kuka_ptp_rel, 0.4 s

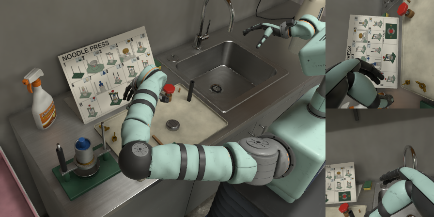R joints -15 92 36 136 -115 52 -98, 397 -273 344, 34 73 -60, 92 -40 3, 81, tips 13 -10 103, 18 89 104, 3 90 105. L joints 75 75 -63 113 86 -81 40, 519 266 229, 19 41 -89, -82 57 8, 34, tips 13 -16 104, 18 -63 105, 4 -63 105. Torso joints 339. Base. Camera -88 760 996, 47 -53 -71, -69 -72 8

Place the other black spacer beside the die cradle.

L: PTP_REL {A1 0.96, A2 -12.20, A3 -1.20, A4 -0.82, A5 -3.95, A6 1.08, A7 -1.16}
L: GRIP(34.2)
